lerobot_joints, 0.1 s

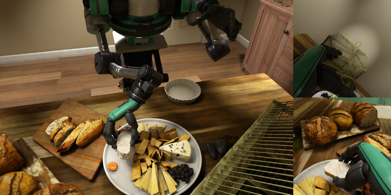R joints 60 -2 -23 67 -29 -100 117, 704 -194 112, 55 -3 -84, -9 -99 -3, 40, tips 15 20 124, 21 72 125, 4 76 125, -13 75 121, -27 70 109. L joints 49 26 -18 132 10 -73 110, 574 107 405, 68 -72 -13, -73 -68 -7, 96, tips 15 12 123, 21 -106 124, 4 -106 125, -13 -107 122, -28 -104 102. Torso joints 186. Camera 1155 -220 653, -76 17 -63, 22 98 0
{"right_j1.pos": 60.4, "right_j2.pos": -1.6, "right_j3.pos": -22.9, "right_j4.pos": 67.2, "right_j5.pos": -29.4, "right_j6.pos": -100.4, "right_j7.pos": 116.6, "right_grip.pos": 41, "right_thumb_x.pos": 15.3, "right_thumb_y.pos": 19.6, "right_thumb_z.pos": 124.2, "right_index_x.pos": 21.4, "right_index_y.pos": 72.3, "right_index_z.pos": 125.5, "right_middle_x.pos": 4.0, "right_middle_y.pos": 75.9, "right_middle_z.pos": 125.2, "right_ring_x.pos": -12.6, "right_ring_y.pos": 74.6, "right_ring_z.pos": 121.4, "right_little_x.pos": -27.3, "right_little_y.pos": 70.4, "right_little_z.pos": 108.9, "left_j1.pos": 49.1, "left_j2.pos": 25.6, "left_j3.pos": -18.5, "left_j4.pos": 131.8, "left_j5.pos": 10.4, "left_j6.pos": -73.4, "left_j7.pos": 110.4, "left_grip.pos": 100, "left_thumb_x.pos": 15.0, "left_thumb_y.pos": 12.0, "left_thumb_z.pos": 123.1, "left_index_x.pos": 21.1, "left_index_y.pos": -105.6, "left_index_z.pos": 124.2, "left_middle_x.pos": 4.0, "left_middle_y.pos": -106.2, "left_middle_z.pos": 125.3, "left_ring_x.pos": -12.6, "left_ring_y.pos": -106.9, "left_ring_z.pos": 121.5, "left_little_x.pos": -28.1, "left_little_y.pos": -104.4, "left_little_z.pos": 102.2, "t1.pos": 185.6}

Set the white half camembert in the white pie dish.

{"right_j1.pos": 58.9, "right_j2.pos": -1.6, "right_j3.pos": -23.6, "right_j4.pos": 71.1, "right_j5.pos": -29.4, "right_j6.pos": -102.0, "right_j7.pos": 115.1, "right_grip.pos": 26, "right_thumb_x.pos": 16.4, "right_thumb_y.pos": 36.1, "right_thumb_z.pos": 120.5, "right_index_x.pos": 21.1, "right_index_y.pos": 62.1, "right_index_z.pos": 123.5, "right_middle_x.pos": 4.1, "right_middle_y.pos": 70.9, "right_middle_z.pos": 124.1, "right_ring_x.pos": -12.5, "right_ring_y.pos": 72.1, "right_ring_z.pos": 120.9, "right_little_x.pos": -27.3, "right_little_y.pos": 70.2, "right_little_z.pos": 108.9, "left_j1.pos": 49.1, "left_j2.pos": 25.7, "left_j3.pos": -18.4, "left_j4.pos": 131.9, "left_j5.pos": 10.4, "left_j6.pos": -73.4, "left_j7.pos": 110.4, "left_grip.pos": 100, "left_thumb_x.pos": 15.0, "left_thumb_y.pos": 12.0, "left_thumb_z.pos": 123.1, "left_index_x.pos": 21.1, "left_index_y.pos": -105.6, "left_index_z.pos": 124.2, "left_middle_x.pos": 4.0, "left_middle_y.pos": -106.2, "left_middle_z.pos": 125.3, "left_ring_x.pos": -12.6, "left_ring_y.pos": -106.9, "left_ring_z.pos": 121.5, "left_little_x.pos": -28.1, "left_little_y.pos": -104.4, "left_little_z.pos": 102.2, "t1.pos": 185.7}
